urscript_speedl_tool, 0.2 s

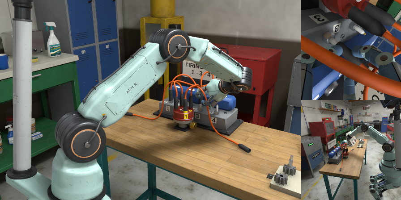R 218 454 1210, -44 53 72, -25 -85 47, 20, tips 0 -24 147, 13 3 147, -15 4 148. Base. Camera 1392, -1 36 93, 100 2 0

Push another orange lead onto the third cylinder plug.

speedl(in_tool([-0.001, -0.043, 0.028, 0.00, 0.00, 0.00]), a=5)
rq_move(247)
set_thumb([0.000, 0.000, 0.000])
set_index([0.000, 0.000, 0.000])
set_middle([0.000, 0.000, 0.000])
set_base([0.000, 0.000, 0.00])
